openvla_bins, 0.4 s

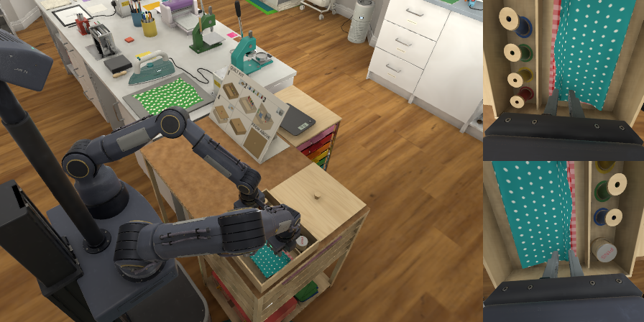R 144 320 1193, 3 65 76, 79 -48 38, 19. L 33 214 1290, 4 66 75, -79 48 -38, 19. Base. Camera 1156, 0 -67 -74

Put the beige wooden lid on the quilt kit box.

135 90 106 139 156 159 116 124 101 103 127 101 98 43 128 128 128
